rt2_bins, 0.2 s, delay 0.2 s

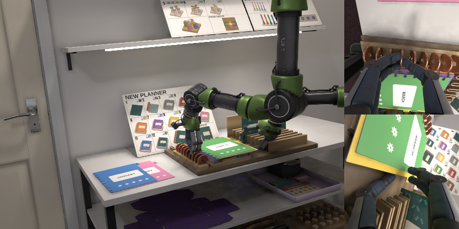R 435 119 838, 69 47 -54, 45 30 84, 26, tips 0 -22 145, 12 21 147, -12 21 146. L 462 354 845, -4 0 -100, 100 -4 -4, 0, tips 0 7 144, 12 -8 145, -12 -8 146. Base. Camera -796 1016 1295, 89 -41 -21, -43 -90 -8

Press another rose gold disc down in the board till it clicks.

0 128 128 128 128 128 128 198 128 128 128 128 128 128 128 128 128 129 128 131 128 128 128 255 128 128 128 128 128 128 128 128 128 128 128 128
